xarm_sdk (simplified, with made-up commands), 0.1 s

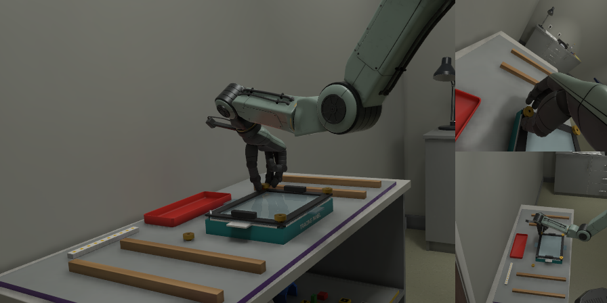R 488 -464 78, 0 0 -100, -55 -84 0, 31, tips 19 31 148, 31 82 150, 8 81 149, -13 48 80. Base. Camera 275 878 370, 22 -96 -15, -97 -22 -6
arm.set_servo_cartesian([487.7, -463.8, 77.7, -179.8, 0.0, -33.4])
arm.set_gripper_position(230)
arm.move_thumb(19.3, 31.1, 148.4)
arm.move_index(30.7, 81.6, 149.5)
arm.move_middle(8.3, 81.2, 149.5)
arm.move_ring(-13.3, 48.5, 80.0)
base.move(0.0, 0.0, 0.0)

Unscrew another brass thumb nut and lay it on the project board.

arm.set_servo_cartesian([487.7, -463.8, 77.7, -179.7, -0.1, -32.6])
arm.set_gripper_position(197)
arm.move_thumb(19.3, 34.6, 148.4)
arm.move_index(30.7, 78.6, 149.5)
arm.move_middle(8.3, 77.7, 149.5)
arm.move_ring(-13.3, 47.7, 79.5)
